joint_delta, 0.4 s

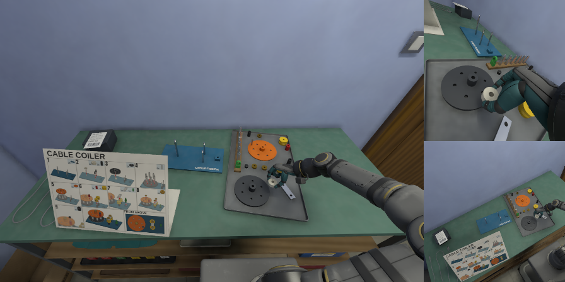R joints 89 48 68 111 -4 42 -50, 431 -96 75, -17 30 -94, 88 47 -1, 17, tips 13 18 104, 13 59 105, 5 37 56. Torso joints 517. Base. Camera 23 156 676, 74 -1 -67, -2 -100 0

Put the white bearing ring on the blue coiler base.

R310431489472536409660485t500510498i501491498m500501498 B500500500
